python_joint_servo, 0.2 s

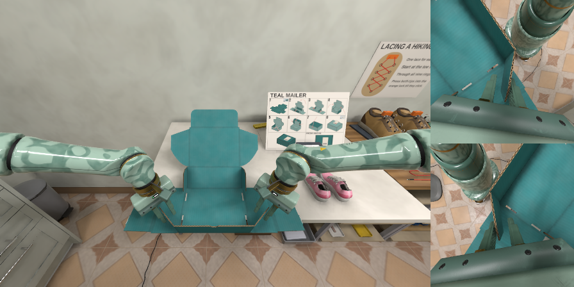R joints 107 42 -124 112 -94 60 -95, 403 -151 916, -12 25 -96, 66 74 11, 25. L joints 105 42 -124 112 -94 60 -95, 400 152 909, -13 -26 -96, -67 74 -11, 25. Torso joints 344. Base. Head 0 38. Camera 150 0 1393, 79 0 -61, 0 -100 0
right.servo_j([1.866, 0.726, -2.162, 1.956, -1.643, 1.056, -1.652])
right.gripper.move(0.025)
left.servo_j([1.841, 0.729, -2.158, 1.950, -1.648, 1.054, -1.655])
left.gripper.move(0.025)
torso.move(0.344)
base.move(0.000, 0.000, 0.000)
head.move(-0.002, 0.662)

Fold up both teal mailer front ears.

right.servo_j([1.865, 0.725, -2.161, 1.952, -1.642, 1.056, -1.659])
right.gripper.move(0.034)
left.servo_j([1.839, 0.728, -2.156, 1.943, -1.645, 1.055, -1.662])
left.gripper.move(0.034)
head.move(0.000, 0.664)
